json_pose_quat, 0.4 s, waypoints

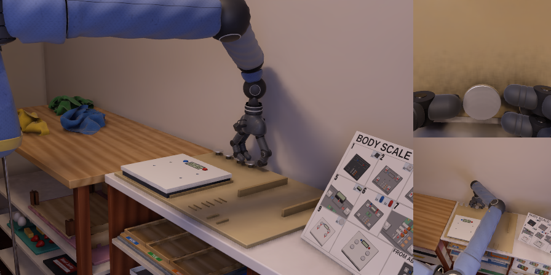R 964 -91 28, 2 4 -100, -1 100 4, 40, tips 0 -32 159, 15 30 160, -15 31 160. Base. Camera -240 -1405 588, 59 77 -26, 80 -61 2
{"arm": {"position": [0.964, -0.091, 0.028], "rotation": [0.012, -0.003, 1.000, 0.019], "gripper": 0.040, "thumb": [0.000, -0.032, 0.159], "index": [0.015, 0.030, 0.160], "middle": [-0.015, 0.031, 0.160]}, "base": [0.000, 0.000, 0.000]}

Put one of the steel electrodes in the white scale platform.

{"arm": {"gripper": 0.019, "thumb": [0.000, -0.029, 0.159], "index": [0.015, 0.015, 0.160], "middle": [-0.015, 0.015, 0.160]}}
